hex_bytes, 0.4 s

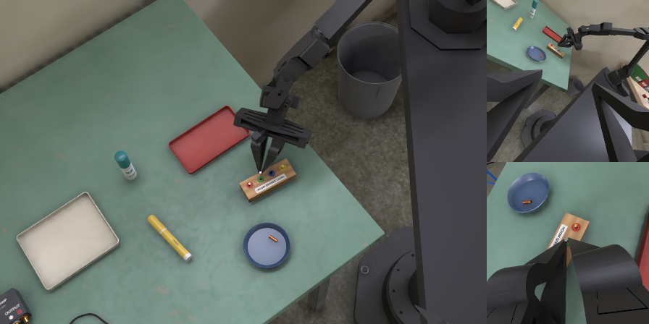R -41 1201 536, -24 78 -58, -92 0 38, 4. L 175 1009 180, -38 39 84, 77 -38 52, 66. Camera 1250, -6 91 41, 100 7 0

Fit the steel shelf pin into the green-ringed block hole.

7F87FD8467FF7EB7FBFFF800800800800800800000
